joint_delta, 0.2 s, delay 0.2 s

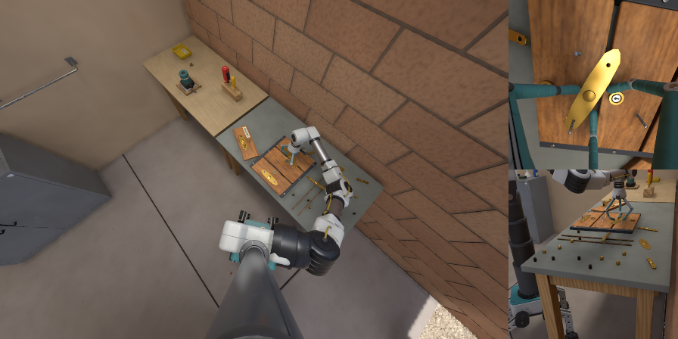R joints 53 27 -56 69 -126 91 88, 596 -133 5, 0 0 -100, -55 83 0, 53, tips 0 -33 174, 28 17 174, -28 17 174. Torso joints 465. Base. Camera 33 4 1124, 35 8 -93, 21 -98 0

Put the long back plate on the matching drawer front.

R496496498489498491496476t500507497i492495497m507495497
